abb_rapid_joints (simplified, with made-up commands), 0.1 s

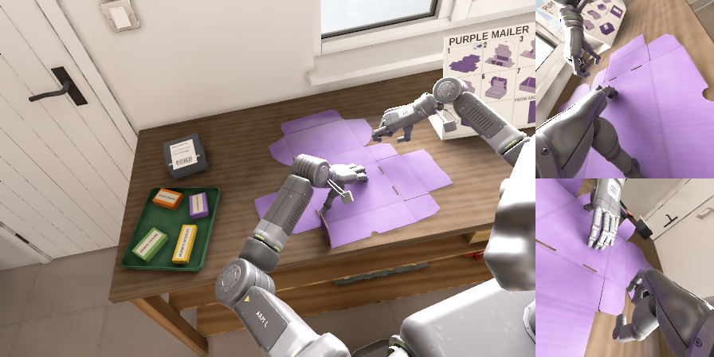R joints 64 33 -35 63 84 -75 -63, 643 -236 28, 18 9 -98, 33 93 15, 29, tips 16 16 107, 16 78 107, 6 43 74, -10 40 66, -21 39 60. L joints 67 20 -61 85 70 -66 -19, 531 -25 -3, 1 -2 -100, -31 95 -2, 96, tips 16 37 106, 21 -130 107, 4 -131 108, -13 -131 104, -30 -124 85. Torso joints 196. Base. Camera 37 274 770, 65 -12 -75, -33 -93 -14
T_ROB_R: MoveAbsJ [64.5,33.2,-34.5,62.6,84.0,-74.6,-63.0], v10, fine, tool0;
T_ROB_R: g_MoveTo 29.2;
T_ROB_R: Set_thumb [15.8,16.3,106.9];
T_ROB_R: Set_index [16.2,77.6,107.4];
T_ROB_R: Set_middle [6.0,43.5,74.0];
T_ROB_R: Set_ring [-10.0,40.4,66.1];
T_ROB_R: Set_little [-21.4,39.1,59.7];
T_ROB_L: MoveAbsJ [66.9,19.5,-61.0,85.4,69.9,-66.2,-18.7], v10, fine, tool0;
T_ROB_L: g_MoveTo 96.0;
T_ROB_L: Set_thumb [15.6,37.0,105.6];
T_ROB_L: Set_index [20.8,-130.0,107.3];
T_ROB_L: Set_middle [4.3,-131.5,107.5];
T_ROB_L: Set_ring [-12.5,-130.9,104.4];
T_ROB_L: Set_little [-30.3,-124.0,84.6];
Set_torso [195.9];
Set_base [0.0,0.0,0.0];

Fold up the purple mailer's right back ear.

T_ROB_R: MoveAbsJ [63.3,32.9,-34.2,61.9,84.2,-73.5,-64.6], v60, fine, tool0;
T_ROB_R: g_MoveTo 29.1;
T_ROB_R: Set_thumb [15.6,16.1,106.9];
T_ROB_R: Set_index [16.2,77.7,107.4];
T_ROB_R: Set_middle [6.0,43.5,74.1];
T_ROB_R: Set_ring [-10.1,40.5,66.1];
T_ROB_R: Set_little [-21.1,39.4,59.5];
T_ROB_L: MoveAbsJ [66.4,19.3,-61.6,84.4,69.8,-66.2,-19.3], v80, fine, tool0;
T_ROB_L: Set_thumb [13.6,35.0,108.4];
T_ROB_L: Set_index [20.8,-129.9,107.4];
T_ROB_L: Set_middle [2.4,-126.5,111.5];
T_ROB_L: Set_ring [-12.6,-130.4,104.0];
T_ROB_L: Set_little [-30.6,-125.5,83.6];
